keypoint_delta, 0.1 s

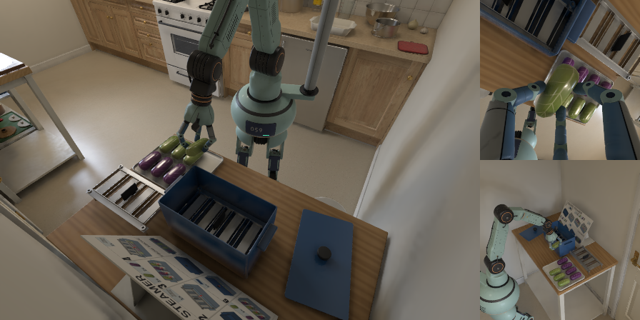R -142 552 598, -19 97 -16, -85 -8 52, 47, tips 0 -34 147, 26 16 146, -25 16 146. Base. Camera 750, 0 72 69, 100 0 0

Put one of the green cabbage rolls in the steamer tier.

R498485457487494495512500481t500505499i498497499m502497499 B500500500
